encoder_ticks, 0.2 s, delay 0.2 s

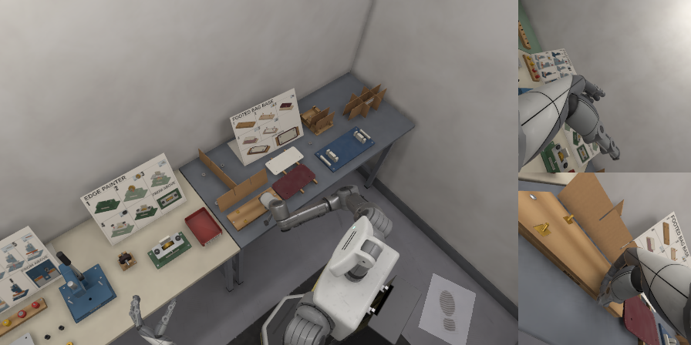R joints 23 41 -57 110 -3 -90 70, 560 -271 26, -1 -31 -95, 97 -22 6, 0, tips 19 45 122, 20 58 124, 7 47 73, -11 45 66. L joints -20 56 29 134 64 -18 103, 508 451 488, 57 -81 17, -82 -57 2, 104, tips 9 10 133, 25 -112 135, 7 -113 135, -11 -113 131. Torso joints 806. Base. Camera 96 518 1735, 31 -45 -84, -79 -62 4
2307,2512,1399,3297,2014,1019,2850,0,19,45,122,20,58,124,7,47,73,-11,45,66,1816,2687,2379,3573,2777,1846,3219,104,9,10,133,25,-112,135,7,-113,135,-11,-113,131,806,0,0,2048

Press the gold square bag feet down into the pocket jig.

2354,2468,1341,3243,1981,911,2797,0,19,47,122,20,55,123,7,47,74,-11,45,66,1816,2686,2379,3575,2776,1845,3219,104,9,10,133,25,-112,135,7,-113,135,-11,-113,131,806,0,0,2048
